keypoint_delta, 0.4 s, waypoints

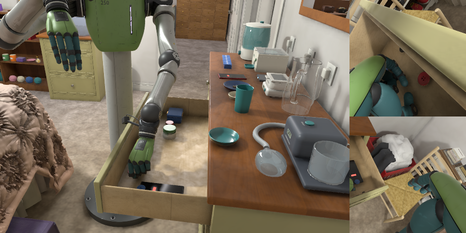R -285 222 768, 0 100 0, 47 0 -88, 96, tips 15 -12 123, 21 106 124, 4 106 125, -13 107 122, -28 104 102. L -99 626 759, 13 99 -5, 39 -1 92, 4, tips 17 -33 105, 18 -60 106, 6 -44 65, -10 -41 57, -21 -40 52. Camera 626, 2 45 89, 100 -4 0

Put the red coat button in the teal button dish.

R500500500 L498464502497501495501501503t500498502i501503502m500501510r500501508l501502507
